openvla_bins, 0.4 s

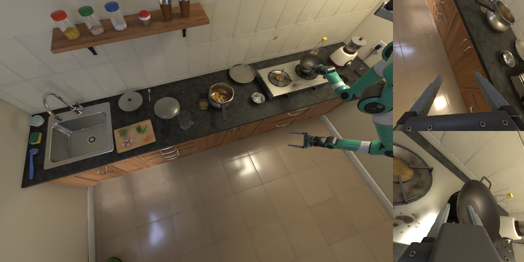R 983 -548 1352, 2 -43 90, 71 -63 -31, 42. L 702 61 1147, -52 -4 85, 1 -100 -5, 80. Base. Camera 1389, 0 -41 -91

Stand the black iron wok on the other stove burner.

127 116 154 117 127 126 103 128 128 128 128 128 128 255 128 128 128
